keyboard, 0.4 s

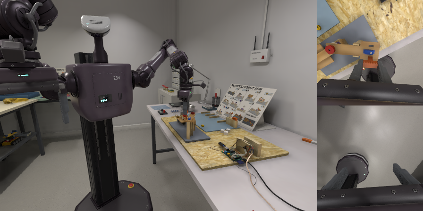R -275 112 320, 0 100 0, -73 0 -68, 110. L 143 232 817, 0 100 0, -37 0 -93, 33. Base. Camera 410, -1 23 97, 100 3 0

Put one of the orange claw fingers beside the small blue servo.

L> f10 x32
